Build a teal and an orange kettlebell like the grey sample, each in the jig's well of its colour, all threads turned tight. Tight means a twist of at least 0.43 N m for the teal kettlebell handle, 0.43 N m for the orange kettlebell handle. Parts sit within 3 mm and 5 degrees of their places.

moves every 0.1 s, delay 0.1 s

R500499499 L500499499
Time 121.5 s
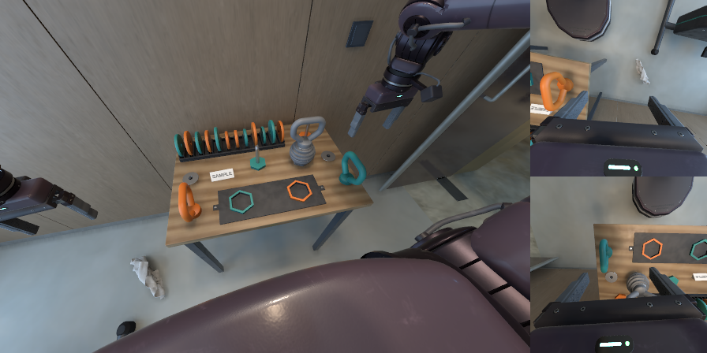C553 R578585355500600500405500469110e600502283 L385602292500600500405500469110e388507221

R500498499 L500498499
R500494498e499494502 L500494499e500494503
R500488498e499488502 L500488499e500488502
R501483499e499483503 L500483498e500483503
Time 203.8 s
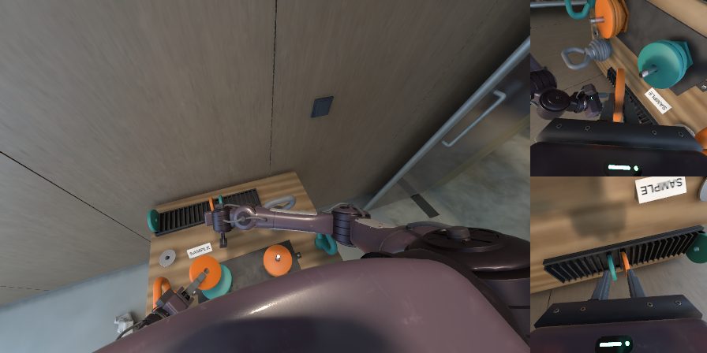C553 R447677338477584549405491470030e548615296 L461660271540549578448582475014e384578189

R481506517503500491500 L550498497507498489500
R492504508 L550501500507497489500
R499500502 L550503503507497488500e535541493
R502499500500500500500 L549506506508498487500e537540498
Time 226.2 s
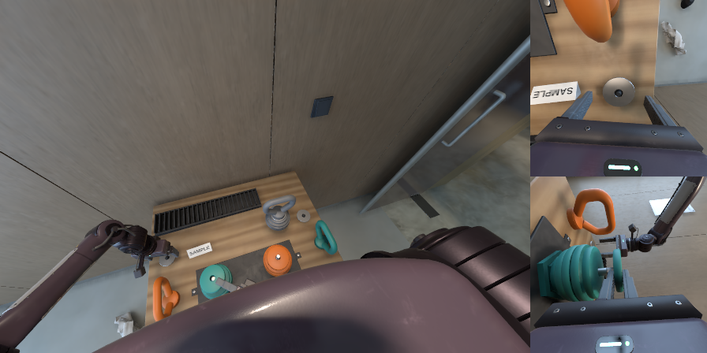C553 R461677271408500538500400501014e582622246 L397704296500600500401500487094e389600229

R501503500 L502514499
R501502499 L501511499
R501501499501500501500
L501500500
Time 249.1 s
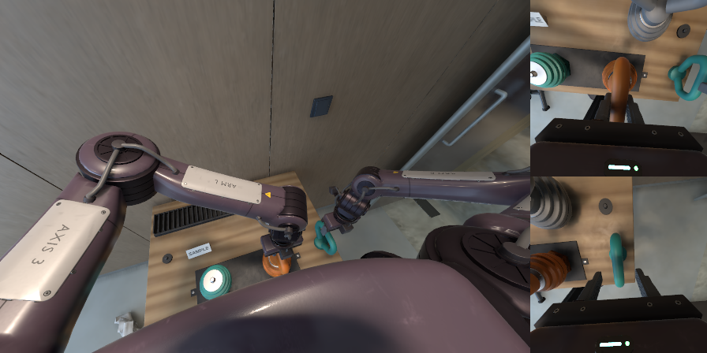C553 R565670312500600500596500530060e621559284 L513657290499600499595501530025e447555293

L500494496
L500493496
L500492496498501500500
L501493496497501501500
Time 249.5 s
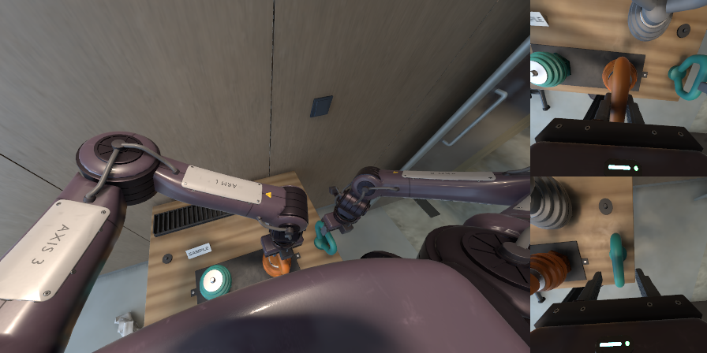C553 R565669312500600500596500530060e621559284 L513656289499600498596502530025e447555293

L500496497497500501500
L500499497
L499501497
L499502497
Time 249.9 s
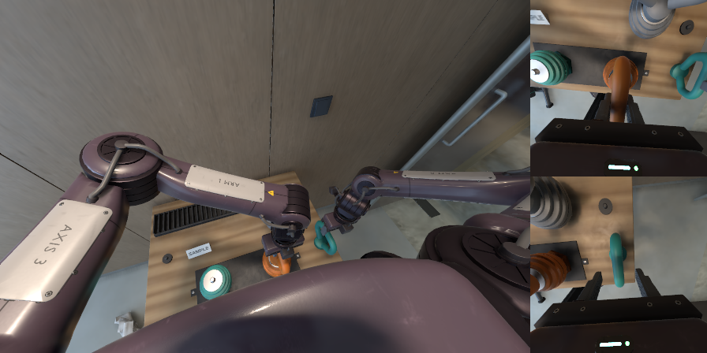C553 R565670312500600500596500530060e621559284 L513657289498600495595503530025e448556293

L499495498500500500500
hold
hold
hold
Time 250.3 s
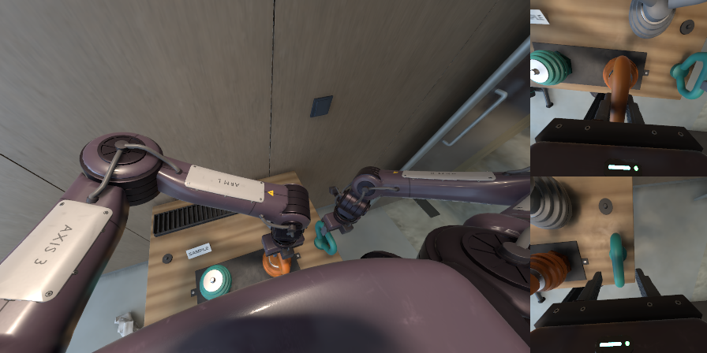C553 R565669312500600500596500530060e621559284 L513656289498600496595504530025e448556293

hold
hold
L499495498499500499500
L498495499498500499500
L499496499
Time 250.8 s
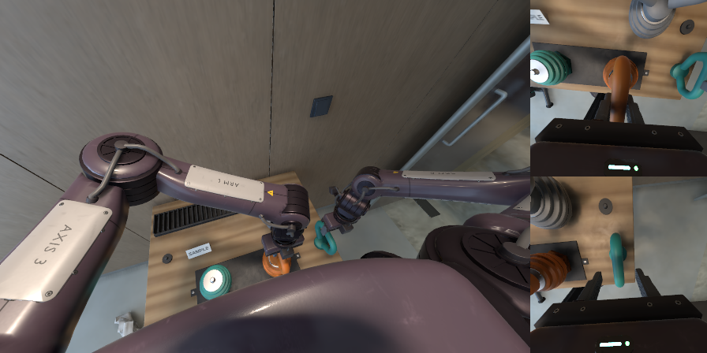C553 R565669312500600500596500530060e621559284 L513656289499600495596503529025e447556293

L499498498
L499497498499500500500
hold
hold
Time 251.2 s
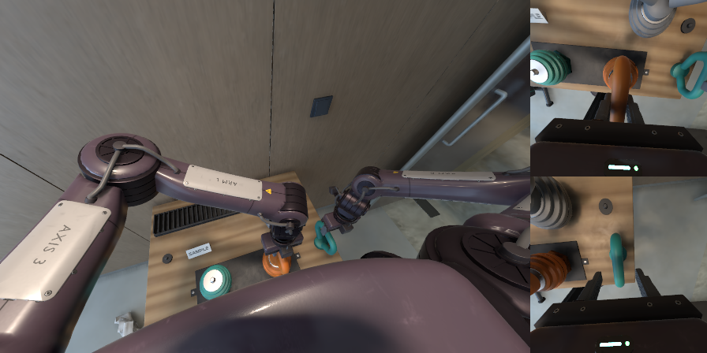C553 R565669312500600500596500530060e621559284 L513657289499600494596503529025e447556293

hold
hold
L499497497500508500500
L499497497500516500500
L499498497500519501500
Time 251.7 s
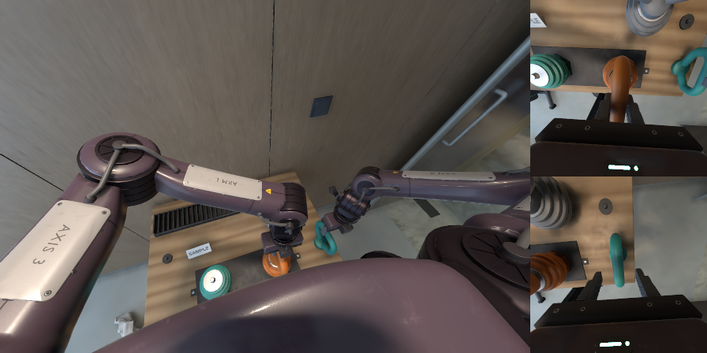C553 R565670312500600500596500530060e621559284 L513657289498600494598503518025e448555293

L499498498500520501500
L498498497500520500500
L498498497499520500500
L499498497499520500500
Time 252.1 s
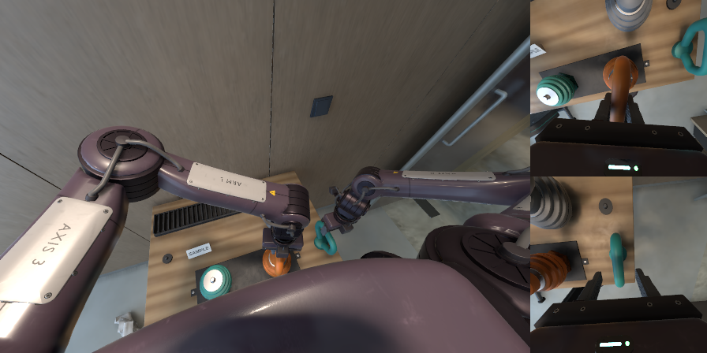C553 R565670312500600500596500530060e621559284 L513657290496600495599503484025e450552293

L499498497500519500500e504498500
L499498497500519500500e502503500
L499498497500520500500
L499498497500520500500
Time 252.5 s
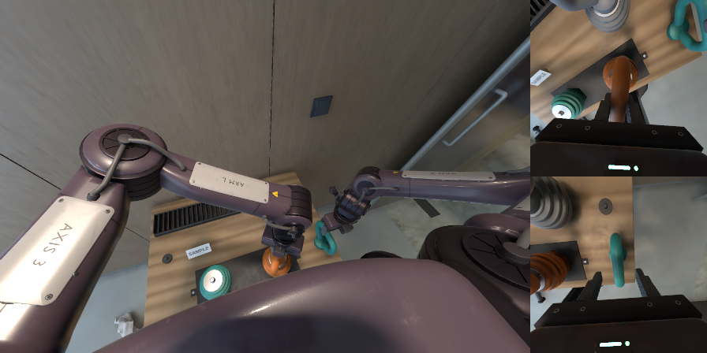C553 R565669311500600500596500530060e621559284 L513656290495600496592503460025e452551293

L499498497500519500500
L499498497500519500500e501504500
L499498497500520500500
L498498497499520500500
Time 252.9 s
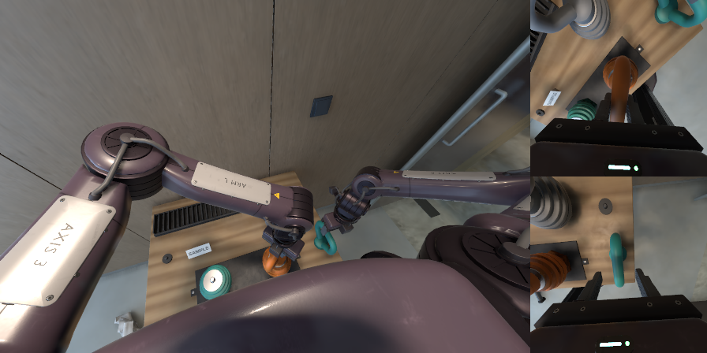C553 R565670312500600500596500530060e621559284 L512657290494600498573503432025e452551293

L498502497499518500540
L498502497500511500540
L498502497500504500540
L499502497499501500540
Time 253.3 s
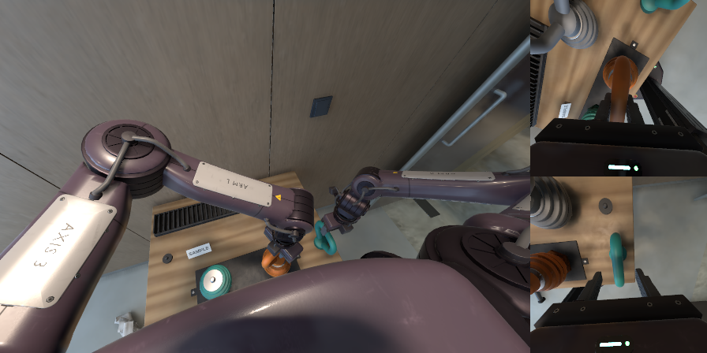C553 R565670312500600500596500530060e621559285 L512657290494600499564503423025e453550293

L499502497499500500540
L498501499500500500540
L498500499501500500540
L499500499500500500540
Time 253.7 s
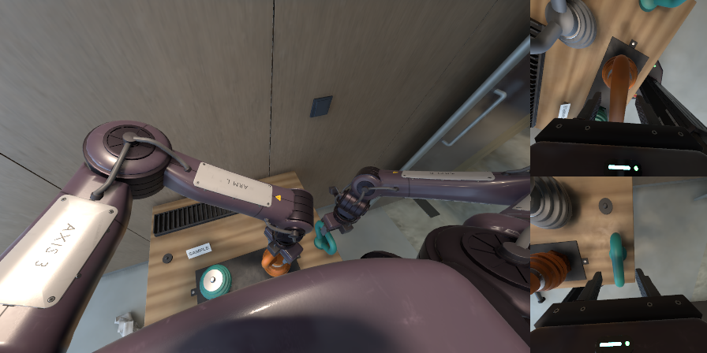C553 R565670312500600500596500530060e621559285 L512658290494600498563503423065e453550293

L499499499500500500540
L499499499500500500540
hold
hold
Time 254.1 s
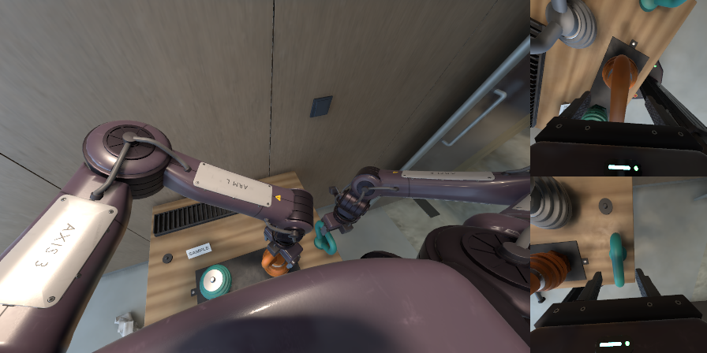C553 R565670312500600500596500530060e621559285 L512658290494600498563503423110e453550293

L497498499
L486489499501497497500
L474480500502493494500
L467485503502491495500
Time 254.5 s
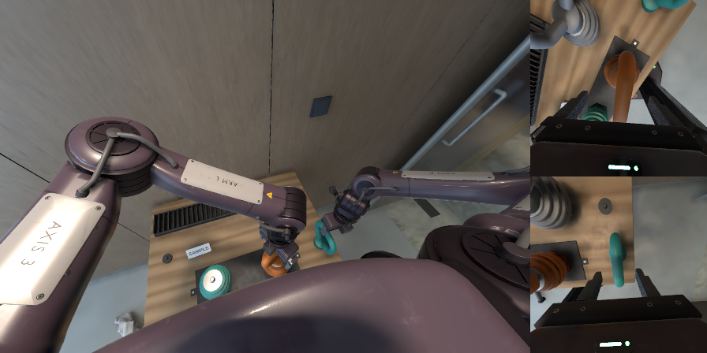C553 R565670312500600500596500530060e620559285 L504652291499600500569500427110e443547293

L466495506501491498500
L470500513500492500500
L476500520500492500500
L483500530501491501500
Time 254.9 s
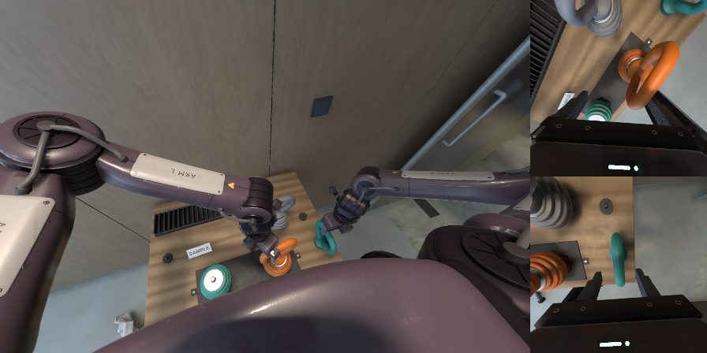C553 R565670312500600500596500530060e621559286 L494652296500600500576500435110e430546292

L497500532500491501500
L513500524500492501500
L525499516501491500500
L532499500501491500500
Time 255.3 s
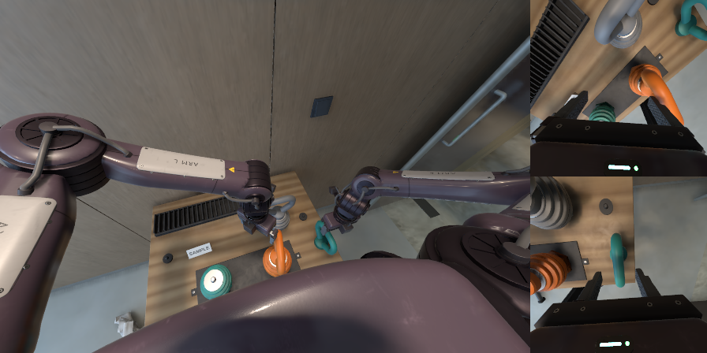C553 R565670312500600500596500530060e621559285 L499652307500600500584500446110e436547293

L531500485500492500500
L525500472500492499500
L514500462500491499500
L497499460501491500500
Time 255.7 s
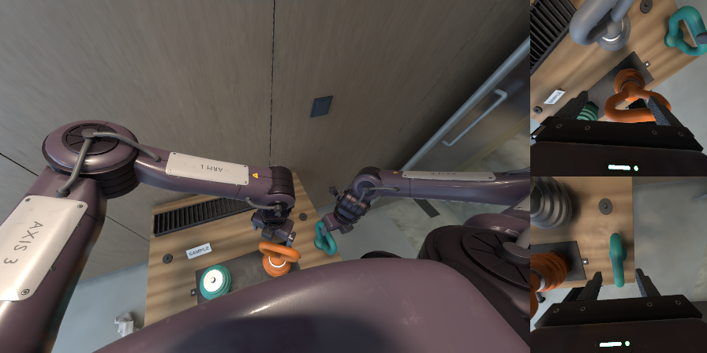C553 R565670312500600500596500529060e620559285 L508652295500600500591500459110e441551293

L482500463500492500500
L470500472499493500500
L463500485500492500500
L464501501500492500500
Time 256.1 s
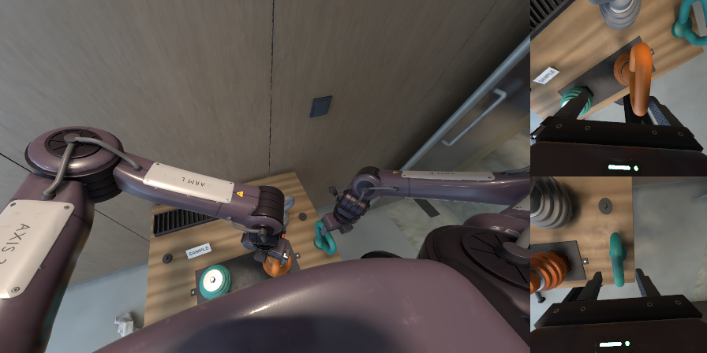C553 R565670312500600500596500530060e620559285 L498652286501600500595499470110e431552292

L468501516500492501500
L481500526499492501500
L496500529500492501500
L512500527501491501500
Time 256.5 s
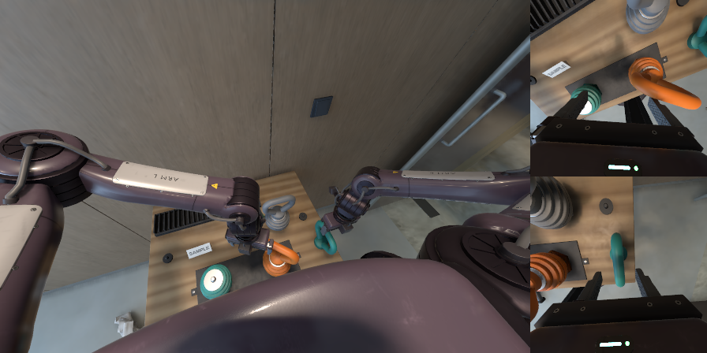C553 R565670312500600500596500530060e621559285 L490653296500600500598500481110e425552291

L525499519500491500500
L533499505500491500500
L533499490501491500500
L530499475501491499500
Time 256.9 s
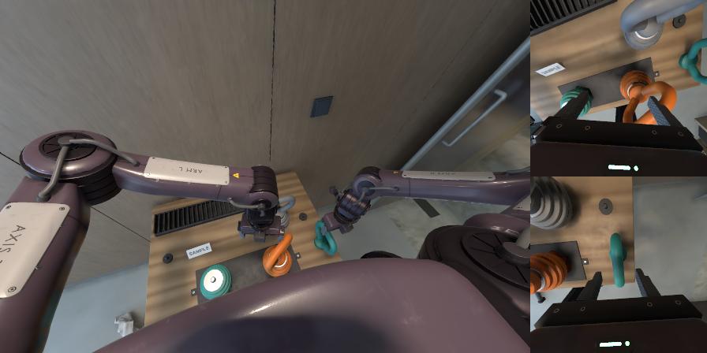C553 R565670312500600500596500530060e621559285 L503653299499600499600501495110e436554293

L518500465501491499500
L502500460500492499500e503505500
L488500460500493500500e494502499
Re499499503 L475500469500492500500e485491498
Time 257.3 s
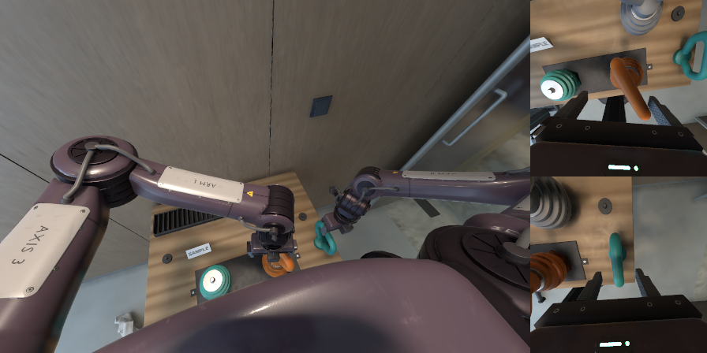C553 R565670312500600500596500530060e620559285 L504653283500600500600500508110e437557293

L467500482500492500500e477487497
L464500498499492501500e472491495
L468500511499492500500e470495493
L481500523500492500500e482496495
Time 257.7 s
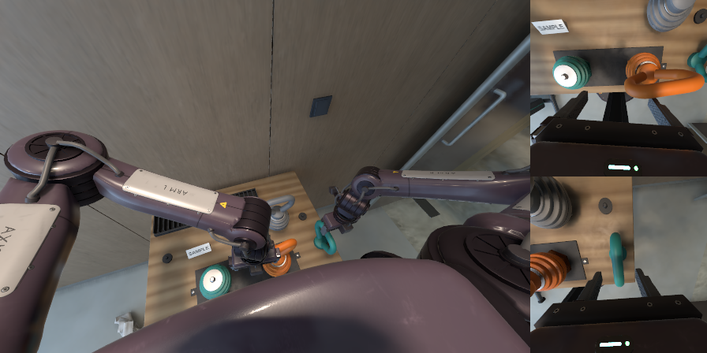C553 R565669312500600500596500530060e621559285 L491653282500600500598500520110e425553291

L495500529500491500500
L510500529501491501500
L524500522500491501500
L533500508500491500500
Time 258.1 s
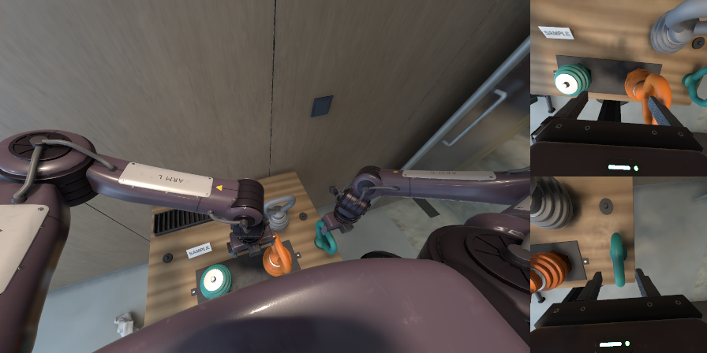C553 R565669312500600500596500530060e622559285 L497653294499600499594501534109e429553292

L537500495501491499500
L532499480501491500500
L522499468501491500500
L508500459500492499500
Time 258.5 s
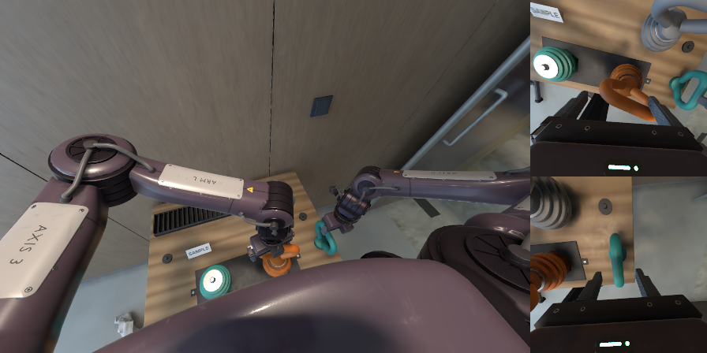C553 R565669312500600500596500529060e621558284 L508653284500600500588500548110e440557293

L494500459500493499500e499503500
L480499467500493500500e492491500
L470500479499492500500e483487498
L466500494499492500500
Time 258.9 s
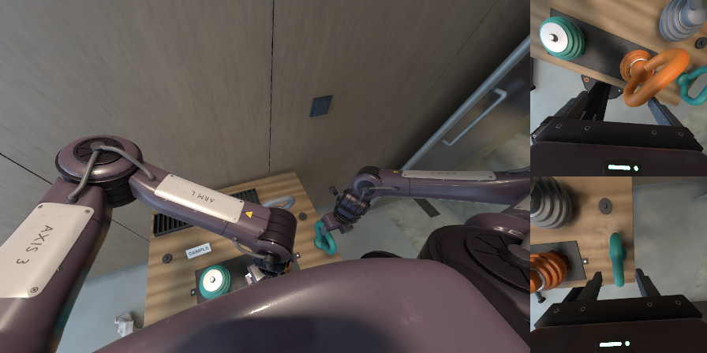C553 R565670312500600500596500530060e620559285 L499654273500600500581500558110e437555293

L470500509500492500500
L480500521500492500500
L491500529500492500500
L507500530500491501500
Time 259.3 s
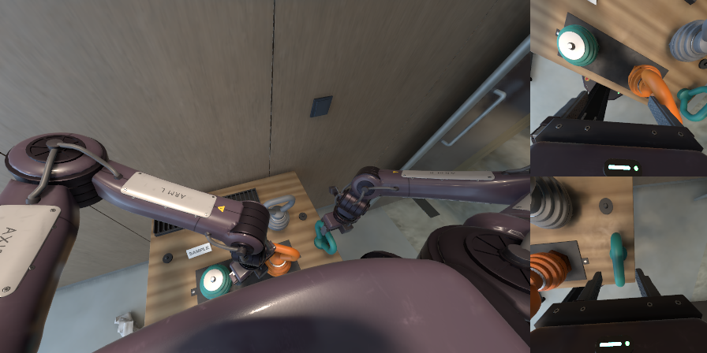C553 R565669312500600500596500530060e621559286 L493654281501600500575500566110e427554292

L522500525500491501500
L534500514501491500500
L539500501501491499500
L534499487501492500500
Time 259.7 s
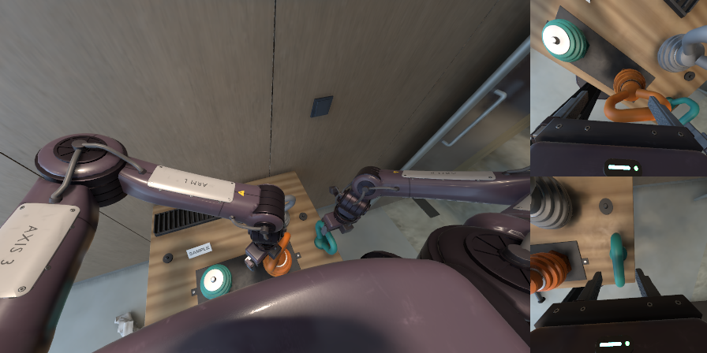C553 R565670312500600500596500530060e621559285 L508654287500600500564500577110e438556293

L527499477500492500500
L517499474500492499500
L508500479500493499500
L501505502500496499500e503499500
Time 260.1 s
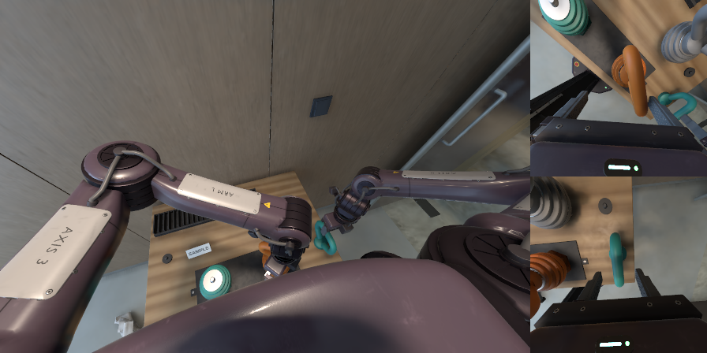C553 R565669312500600500596500530060e620559285 L514654279500600500555500583110e447560294

L497510526500499500460e498499500
L496513530500500500500e496501500
L496514521e498503500
L498508511e500502500
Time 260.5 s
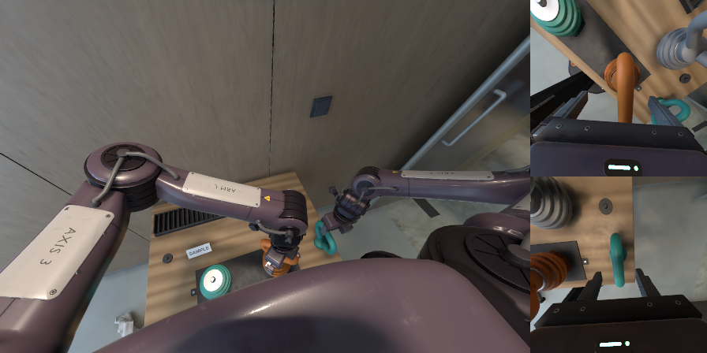C553 R565669312500600500596500530060e621559285 L513659289500600499554501584110e446560293

Le500501500
hold
hold
hold
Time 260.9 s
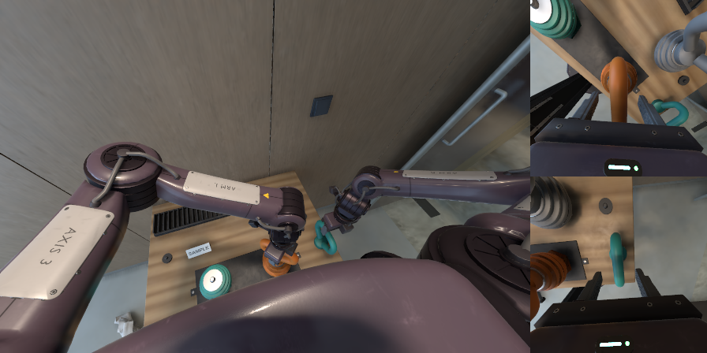C553 R565669312500600500596500530060e621559285 L513659290500600500554500584070e446560294

hold
hold
L499500498500500500460
L499499498501500500460
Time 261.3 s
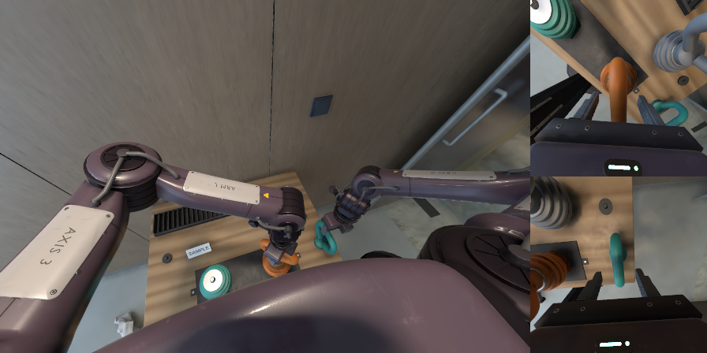C553 R565669312500600500596500530060e621559285 L513660290500600500554500584070e446560293

L499499498501500500460
L499499499500500500460
L499500499500500500460
L499500499500500500464
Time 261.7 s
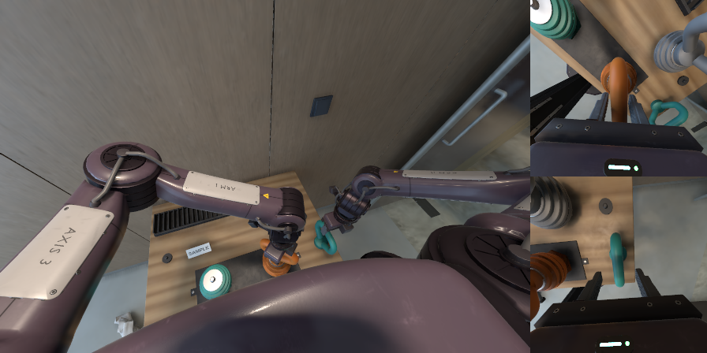C553 R565669312500600500596500530060e621559285 L513660291500600500554500584030e446560294

hold
hold
L499499498500501500500
L500499498500506500500
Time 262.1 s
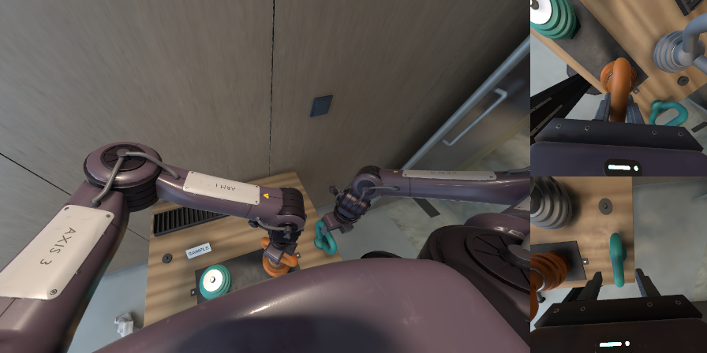C553 R565669312500600500596500530060e621558285 L513660290500600500555500584025e446560293

L500499498500511500500
L500499498500514500500
L500499498500515500500
L500499498500514500500
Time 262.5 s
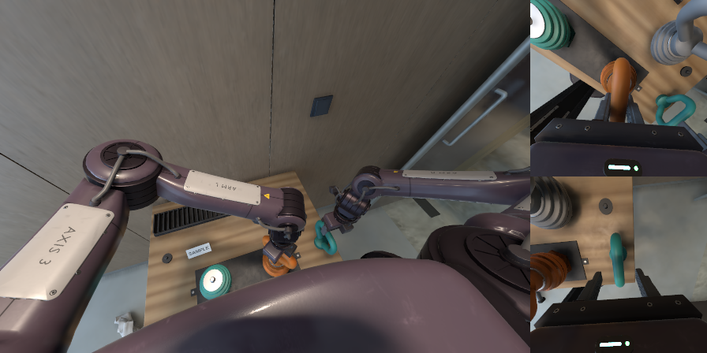C553 R565669312500600500596500530060e621558285 L513660290500600500572500569024e447558294

L499499498500516500500
L499499498500525500500
L500499498500532500500e501501500
L500499498500529500500
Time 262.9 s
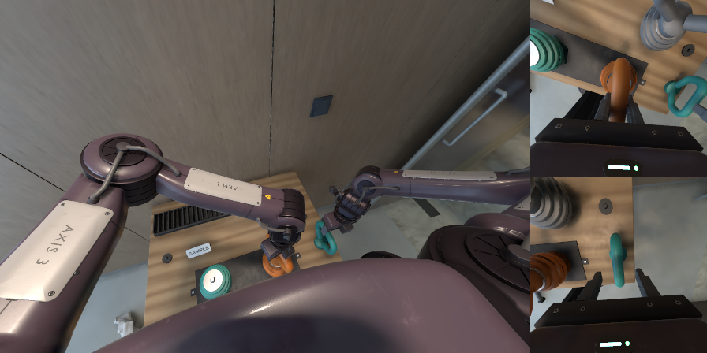C553 R565668312500600500596500530060e621558285 L513659290500600500593500536024e447556294

L500499498500523500500
L500499498500520500500e501498499
Re499498502 L500499498500519499500e497506499
L500499498500519499500
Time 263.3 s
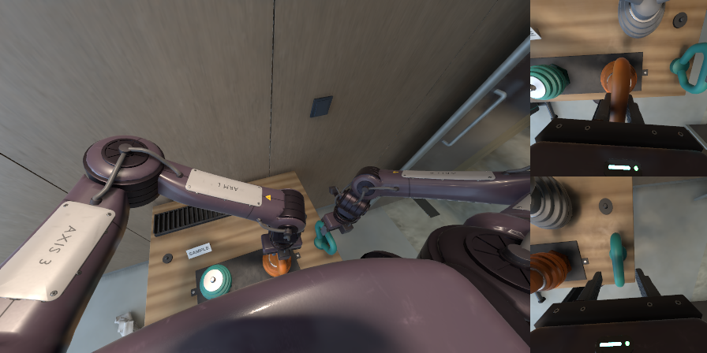C553 R565670312500600500596500529060e621559285 L513661290500600500600500509024e448558293

L500499498500519499500
L500499498500519500500
L500499498500519500500e500502500
L500499498500520499500e497507500
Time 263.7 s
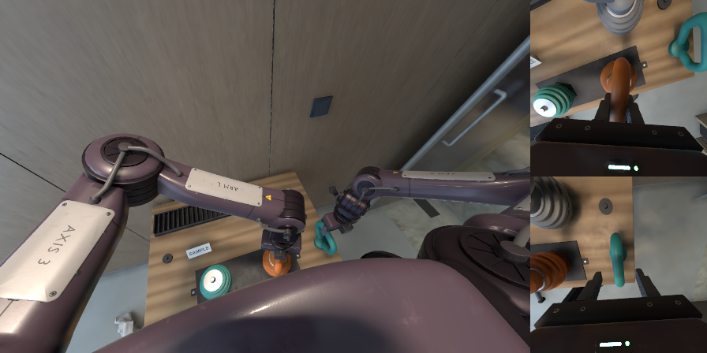C553 R565669312500600500596500530060e621558285 L513659290500600500597500478025e448556294

L500499498500520499500
L499499499500495500500e502499500
hold
R500500498
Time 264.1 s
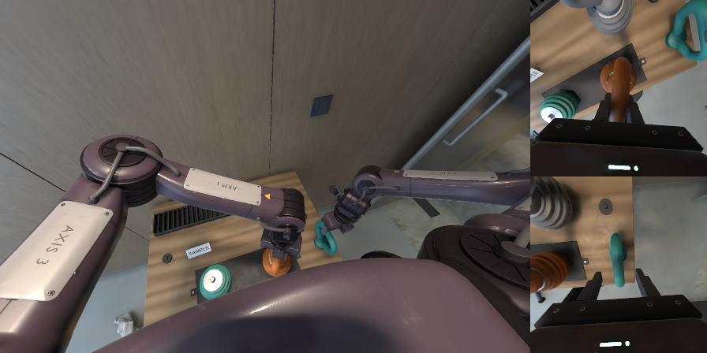C553 R565669312500600500596500530060e621559284 L513660290500600499597500477025e448557294

hold
hold
R498514499
R498528499
R498532499
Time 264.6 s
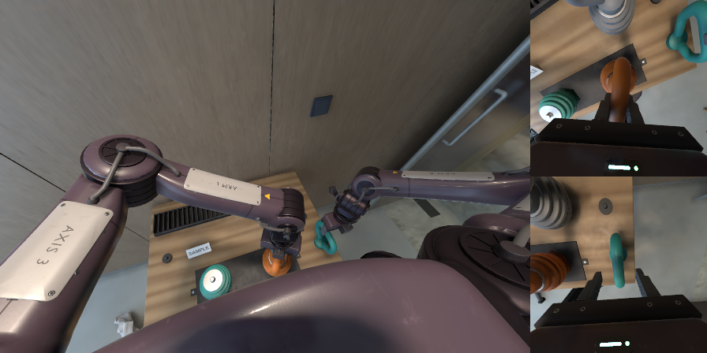C553 R565675312500600500596500529060e619561288 L513660291500600499597500477025e447557294

R499530499
R500525498
R500517498
R499508498
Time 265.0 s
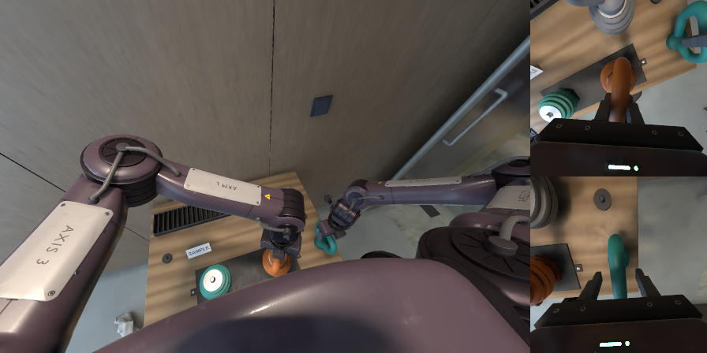C553 R565687312500600500596500530060e616566291 L513660290500600499597500477025e447557294

R499502499
hold
R500499499501499500460 L500499499500498500535
R500499499500499500460
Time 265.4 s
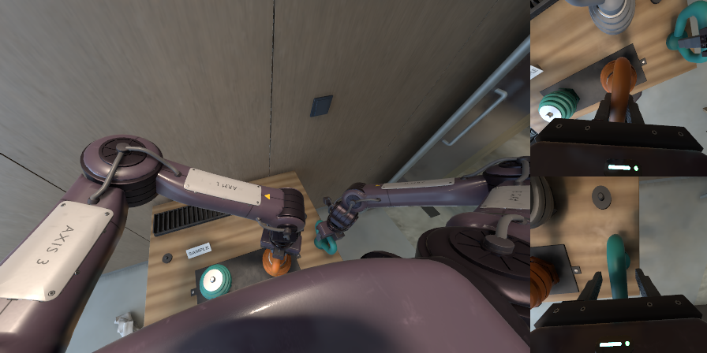C553 R565688312500600500595500530060e616567292 L513660291500600499597500477025e447557294

R499499499500500500460
hold
R499499499500500500460 L499500498
R500499498500500500462
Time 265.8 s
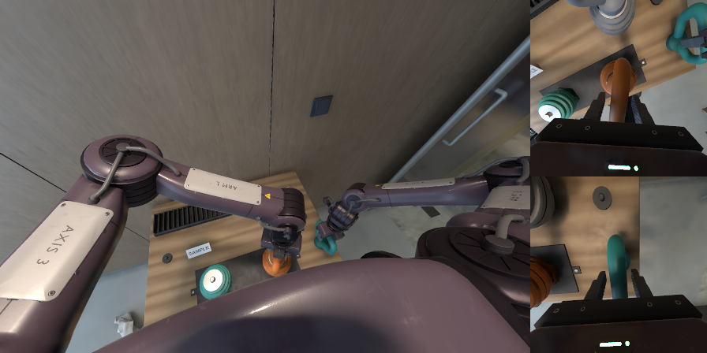C553 R564688312500600500595500530030e616567292 L513660291500600499598500478060e447557294

hold
hold
R499496498 L499498497
R499483499 L498489492
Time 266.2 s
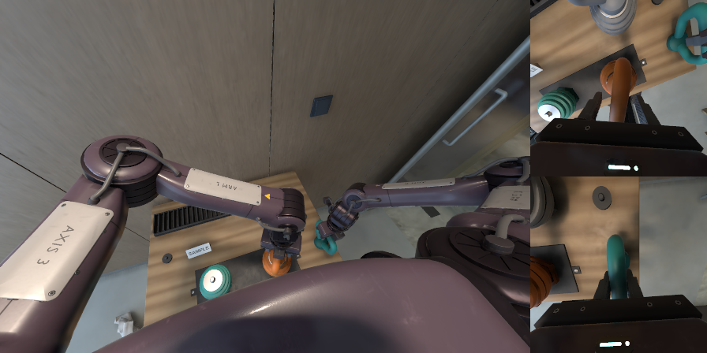C553 R565687311500600500595500530024e616566291 L513659290500600499598500479060e447557293

R497467500500499500500 L496479485
R492453505501498501500 L494472479
R488442506502497501500 L493469477
R485441509502497500500 L488473480
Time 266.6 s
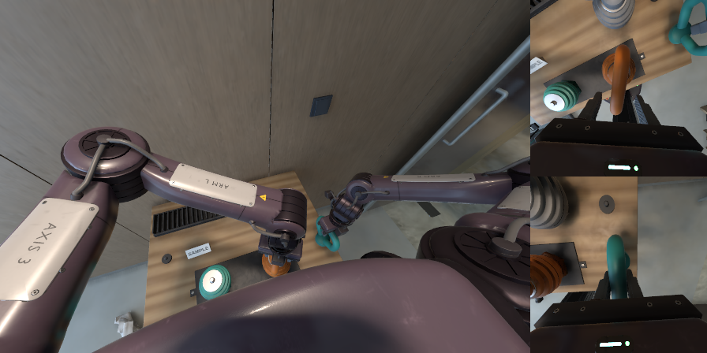C553 R561667314500600501594500533024e619560287 L510647282500600500598500479060e443551293

R482446510502497500500 L481479484e487479498
R477450511502496501500 L471485488e479474496
R473451511502496501500 L462490489e468481494
R469453509501496500500 L457494490
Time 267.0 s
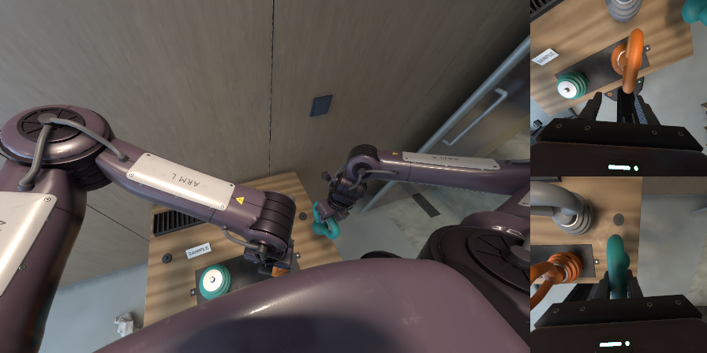C553 R553650318499600502593500538024e618558289 L499641277500600500598500479060e433543292

R465456507501496500500 L456497492
R463463505502497501500e478491531 L457499493
R463468503502497501500 L458499494
R460472500 L458500495
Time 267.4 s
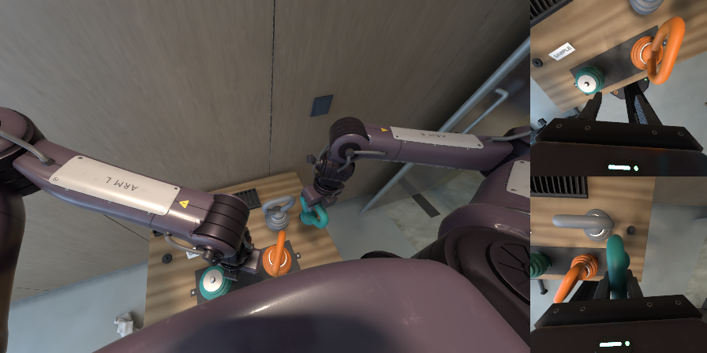C553 R539634320499600502591500542024e609554303 L481640275500600500598499479060e415540285

R454475497501497501500e461472535 L458501495
R450478495501497501500e454468533 L457502496e457500471
R449481492501497500500e449465529 L456503497e456504465
R449487488501497500500e445464523 L455504496e460504461
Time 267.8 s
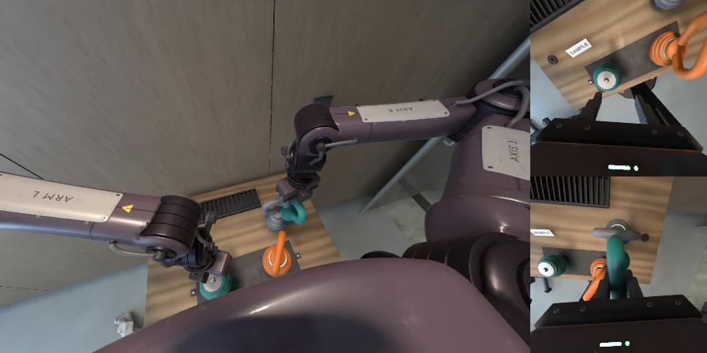C553 R515626318499600503589500546024e590541317 L460641274500600499598499479060e396540272

R450490485501497500500e442464516 L456504497e463501458
R452494481500497500500e440467510 L458505497501500500500e467502455
R454497478e442479506 L458506498
R456500475500498500500e445494505 L459507500
